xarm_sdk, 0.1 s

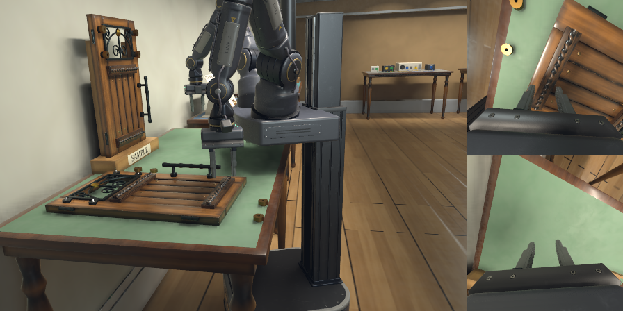R 281 -520 133, 0 0 -100, -99 -16 0, 42. L 266 368 76, 0 -1 -100, 100 -7 0, 42. Base. Camera 374 1334 385, -14 -96 -26, -99 15 -4
right.set_servo_cartesian([280.6, -519.6, 132.9, 179.8, 0.3, -80.6])
right.set_gripper_position(321)
left.set_servo_cartesian([265.9, 367.8, 76.1, 179.7, 0.3, 86.0])
left.set_gripper_position(324)
base.move(0.0, 0.0, 0.0)

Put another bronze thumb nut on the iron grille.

right.set_servo_cartesian([280.5, -519.7, 132.8, 179.8, 0.3, -80.6])
left.set_servo_cartesian([227.6, 401.3, 72.7, 179.8, 0.1, 86.2])
